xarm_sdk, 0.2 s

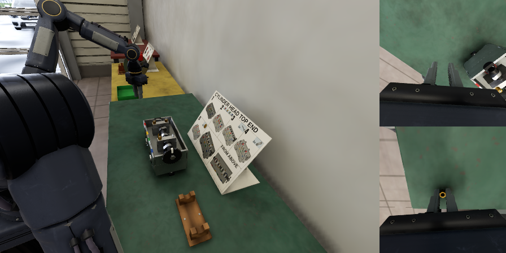R 243 -537 15, 0 0 -100, 100 -3 0, 12. L 472 279 207, 0 0 -100, 49 -87 0, 23. Base. Camera 297 -611 629, 41 71 -58, 88 -46 5
right.set_servo_cartesian([242.7, -537.1, 14.9, -180.0, 0.0, 88.0])
right.set_gripper_position(93)
left.set_servo_cartesian([472.4, 278.6, 207.2, 179.8, -0.2, 29.6])
left.set_gripper_position(179)
base.move(0.0, 0.0, 0.0)

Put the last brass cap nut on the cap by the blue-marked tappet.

right.set_servo_cartesian([242.7, -536.4, 16.1, -179.9, 0.0, 88.5])
right.set_gripper_position(1)
left.set_servo_cartesian([472.3, 278.5, 207.2, 179.8, -0.2, 29.6])
